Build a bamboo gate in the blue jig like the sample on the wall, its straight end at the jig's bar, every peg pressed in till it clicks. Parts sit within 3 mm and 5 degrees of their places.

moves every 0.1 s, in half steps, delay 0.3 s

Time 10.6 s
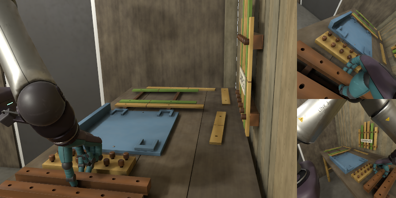C516 R450587394500600500525500597036t515521624i524571625m506573625r490540566l479539559e405474413

Rt500504499i500497499m500499499r500500499
Rt501516496i499490498m500493497r500500497l500500498
Rt502528492i498485497m500489496
R498496500t503530490i498485496m500487495r500500497l501500497
R498488500i498484495m500486495r500500497
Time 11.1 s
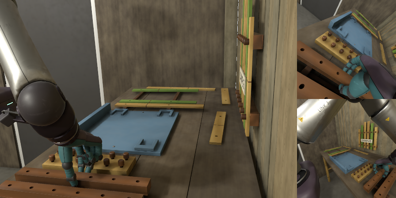C516 R450587394500600500525500597031t515523624i524569625m506569625r490540566l479539559e405474413

R498476502t503529490r500500497l501501497
R498458504r500500497
R499444508500504500500m499486495r500500497l500500498e487468523
R499440522500510498500l500500498e482458532
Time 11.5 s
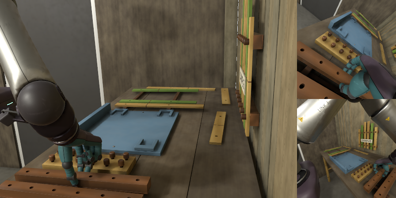C516 R450586394500600500525500597028t515525624i523568625m507568624r490540563l479539556e404474413

R499446540502520498500t503530489r500501497l500500498
R497464562504528498500
R497480578504536498500
R499490598504544498500r500501499l500501499
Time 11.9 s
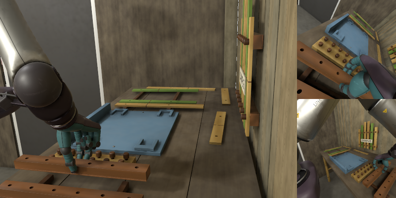C516 R450578396500600500528500596028t515525624i524568625m507568625r490540559l479540553e402469416

R498494617506552497500
R498496635507560495500
R495498646507568495500r499501499l500501499e450444565
R495498650507570493500e450448567
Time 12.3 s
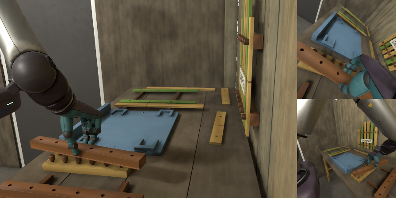C516 R450574409502600503548497587028t515525624i523568625m507568625r490541557l479540552e397460423

R493498648505568493500e451456557
R493498632505560495500e458468545
R491498614502552496500e474476551
R490500602502546496500e491482575
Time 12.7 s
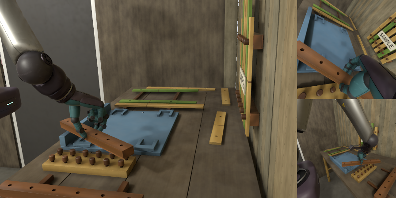C516 R451574434507600505578491563028t515525624i523568625m507568625r490542556l478542551e389451433

R492500586502540496500e502488589
R494500566502532498500
R497498546500524498500
R496496534500518498500
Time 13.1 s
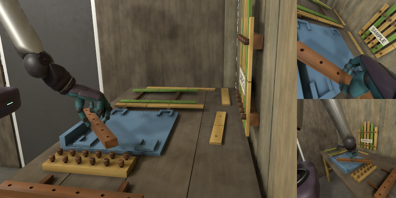C516 R450574452511599504591488539028t515525624i523568625m507568625r490542556l478542551e384446442

R498496532500516496500
R497498530500516496500
R496500532500516498500
R496500532500514498500e496504572
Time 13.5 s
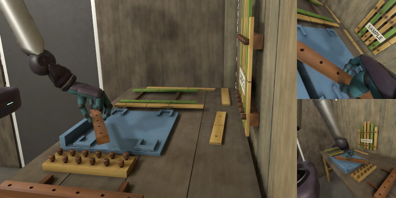C516 R450574462512599503596487523028t515525624i523568625m507568625r490542556l478542551e384445454

R496500532500514500500e491508598
R496498532500514498500e484514623
R498498534500516498500e474524640
R498496536500518498500e460534650
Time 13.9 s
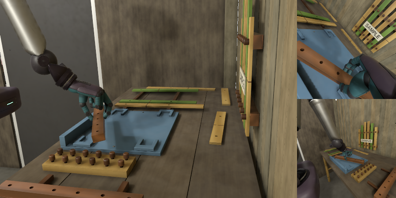C516 R450575467514599502598486514028t515525624i523568625m507568625r490542556l478542551e384445462

R499494540498518496500e448542651
R499494542498518496500e439548642
R499494542498518496500e435552627
R499496542498518496500e432554613
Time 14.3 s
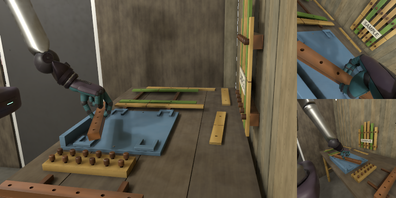C516 R450575473514599501599486505028t515525624i523568625m507568625r490542556l478542551e381449484

R498496550498524496500e419564609
R497498560498528496500e407570606
R497506564499530494500e410574596
R497516558501526494500e430574578
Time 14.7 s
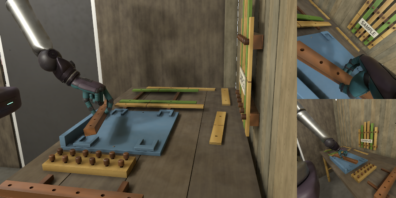C516 R450574479516599499599484496028t515525624i523568625m507568625r490542556l478542551e371457506

R497528540500520496500e459568562
R499536522e482562548
R499534508e496552536
R498526500e499538524
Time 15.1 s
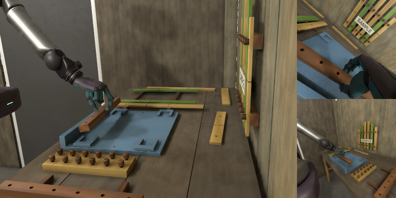C516 R450576490518598496596481478028t515525624i523568625m507568625r490542556l478542551e357468522

R498514500
Rt504530490m499486495r500501499
hold
hold
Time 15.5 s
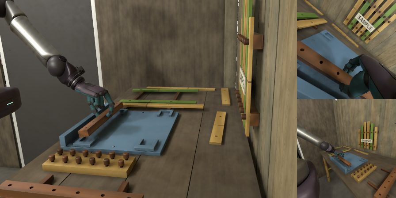C516 R450581492519598495595481475028t515525624i523568625m507568625r490542556l478542551e355477529

hold
hold
R498498496
hold
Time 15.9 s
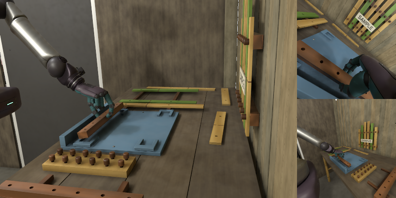C516 R450582492519598495595481475028t516525624i523568625m506568625r490543556l478542551e355479530

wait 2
R502504498
R502508498
R502512498500498500500e502522514
R500512498e500526516
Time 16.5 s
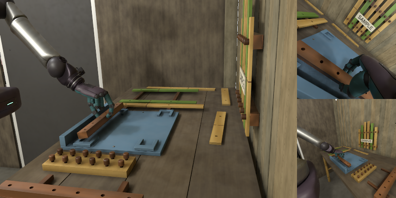C516 R450582492519598495595481475028t516525624i523568625m506568625r490543556l478542551e355479530

R496510500e494522513
R494504501e491514507
R492500501500500502500e492502501
R492500501501500506500e503490494
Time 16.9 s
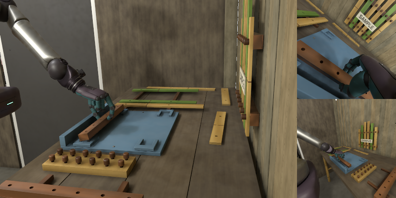C516 R450584492519598495595481476028t516525624i523568625m506568625r490543556l478542551e355482532

R498504498503500512500e533462474
R502510496506500521500
R505514495507502525500
R507510495507500525500
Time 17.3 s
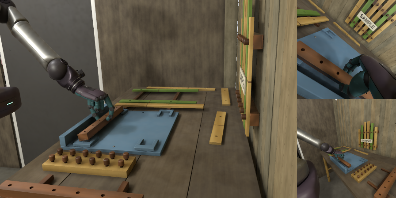C516 R449585492517598495595482476028t516525624i523568625m506568625r490543556l478542551e354483532

R506506497504500519500
R504500498503500510500
R502500498
R500500498502500502500
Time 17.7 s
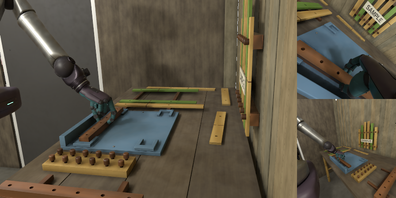C516 R450587492505600498597495475028t516526624i524569625m506569625r490543556l478542551e367471522

Rt502529489
hold
hold
hold
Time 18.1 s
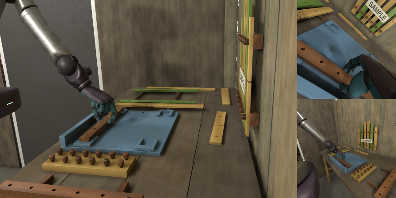C516 R450587492500600500597500476028t516525624i524568625m506568625r490543556l478542551e372466516

Rt501515496i500492498m499493498
Rt500500501i500500501m500499500
Rt500498500i500502500m500502500
Rt500497500i499504500m500504500
Rt500493499i500508499m500508500r500499502l500499501
Rt500493500i500507500r500498506l501498505
Rt500496500i500503500m500504500r500499504l500499504
Rr500497504l501498504
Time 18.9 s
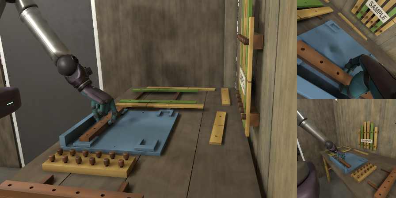C516 R450587492500600500597500476033t516522624i524571625m506570625r490543556l478542551e372466516

R498492500r500499505l500499504
R498478500l501499504
R498458496
R499440492500498500500r500500502
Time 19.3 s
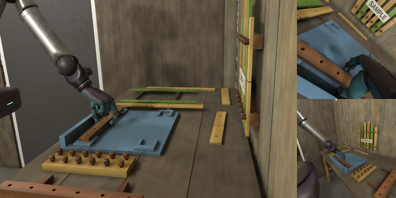C516 R450587492500600500597500476045t515516624i523577625m506577625r490541560l478540555e372466516

R499434476500492500500r500500501l500500501
R497442455500482500500
R496458429500472500500
R495478409500464500500
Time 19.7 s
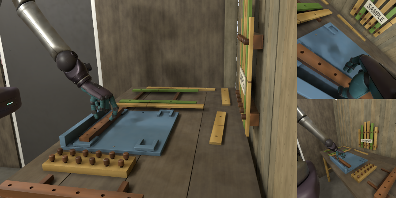C516 R450582492500600500597500476045t515517624i523576625m506577625r490540565l479539559e371460510

R493490386500456500500
R493496368500448500500
R493498352502442500500
R492500344502440500500
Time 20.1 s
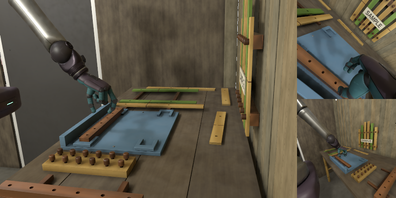C516 R450574482500600500599500489045t515517624i523576625m506577625r490540566l478539560e372453499

R490500342502438500500
R488498342502438500500
R488498342502438500500e618548387
R489498340502438500500e609556378
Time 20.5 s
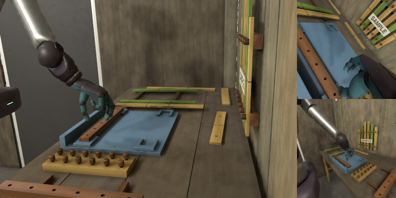C516 R450574462500600499599500517045t515517624i523576625m506577625r490540566l478539560e386455493

R489500340502438500500e598562370
R489500340502438500500e584566363
R489500340502438500500e569570361
R489498340500438500500e553572359
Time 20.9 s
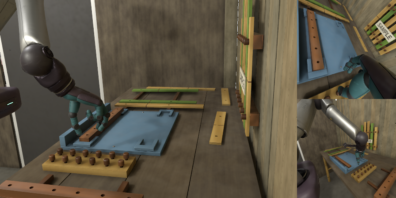C516 R449574432500600499583500555045t515517624i523576625m506577625r490540566l478539560e406463475

R490500348500442500500e538572365
R490500362500446500500e524568378
R491500384500454500500e514562395
R493500407500464500500e504548412
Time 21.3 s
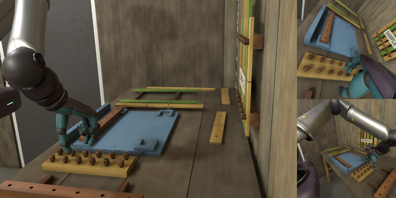C516 R448574405500600500558500581045t515517624i523576625m506577625r490540566l478539560e419474452

R496508433500474500500e494530429
R497518455500484500500e492520445
R499524476500490500500
R499522490
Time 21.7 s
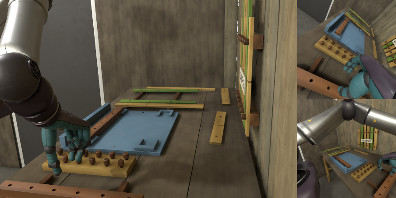C516 R447574385500600500533500595045t515517624i523576625m506577625r490540566l478539560e422484433

R498516498
hold
hold
hold
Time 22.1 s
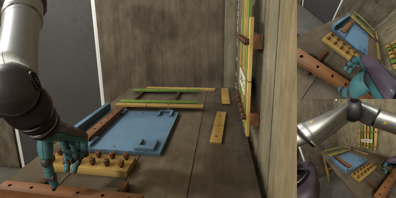C516 R446577379500600500525500597045t515517624i523576625m506577625r490540566l478539560e421487426

hold
hold
hold
R500498504
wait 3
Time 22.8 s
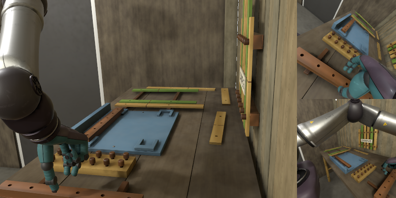C516 R446578379500600500525500597045t515517624i523576625m506577625r490540566l478539560e421488426

R498498500
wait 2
R498510500
R498524500
R498536500
R498542500
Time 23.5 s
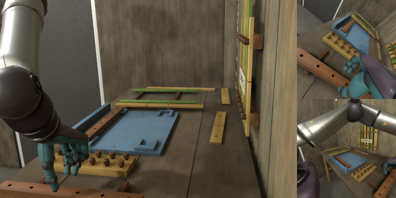C516 R446578379500600500525500597045t515517624i523576625m506577625r490540566l478539560e421487426

R498536502
R498524502
R498512502
hold
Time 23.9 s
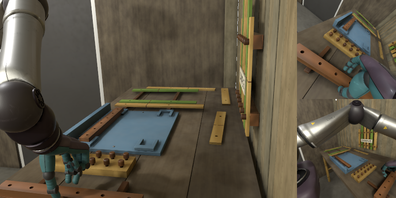C516 R446584379500600500525500597045t515517624i523576625m506577625r490540566l478539560e422490425

hold
hold
Rt500505500i500495500m500495500
hold
